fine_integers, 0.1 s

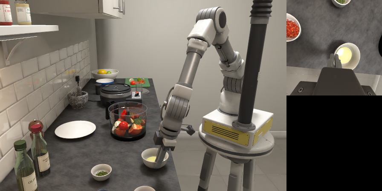R 88 476 44, 29 1 -96, 79 -57 23, 3. Camera -361 1024 526, 66 -69 -30, -72 -69 0
8786,47552,4375,26440,13902,3970,267

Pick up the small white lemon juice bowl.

9029,47591,6394,26493,13900,3937,0
